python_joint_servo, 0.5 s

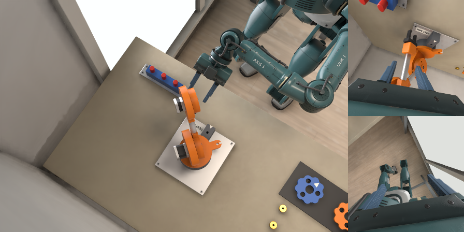R joints 6 137 40 135 -27 81 -124, 218 -188 287, 0 0 -100, 0 -100 0, 110. L joints 90 20 -84 99 39 -94 -84, 583 59 194, 77 16 -62, -30 94 -14, 50. Torso joints 362. Base. Camera 888 403 1548, -14 -24 -96, -77 64 -5
right.servo_j([0.101, 2.397, 0.700, 2.356, -0.474, 1.415, -2.173])
right.gripper.move(0.110)
left.servo_j([1.573, 0.348, -1.461, 1.731, 0.682, -1.647, -1.472])
left.gripper.move(0.050)
torso.move(0.362)
base.move(0.000, 0.000, 0.000)

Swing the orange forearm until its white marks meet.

left.servo_j([1.531, 0.342, -1.496, 1.599, 0.631, -1.530, -1.517])
